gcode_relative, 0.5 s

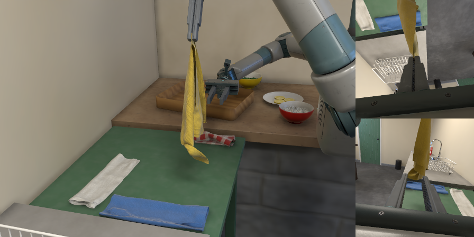R 475 -163 227, 0 100 -4, 100 0 0, 34. L 492 82 506, 0 50 -87, -100 0 1, 2. Base. Camera 241 1066 694, 27 -88 -39, -96 -28 -4

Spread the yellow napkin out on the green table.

T2 G91 G1 X0.0 Y0.0 Z0.0 A0.0 B0.0 C0.0 S0.0
